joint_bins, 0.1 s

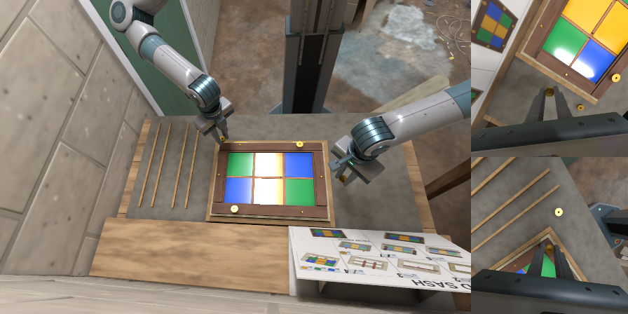R joints 26 59 -57 116 53 -80 4, 421 -354 106, -1 0 -100, -73 68 1, 23. L joints 62 20 -94 87 -116 76 22, 569 54 108, -1 0 -100, -76 -65 0, 22. Torso joints 923. Base. Camera 880 -162 881, -44 -15 -89, -8 99 -13

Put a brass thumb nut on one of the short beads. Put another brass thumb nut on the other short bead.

140 122 123 113 133 128 86 0 123 124 134 127 123 134 164 0 128 128 128 128
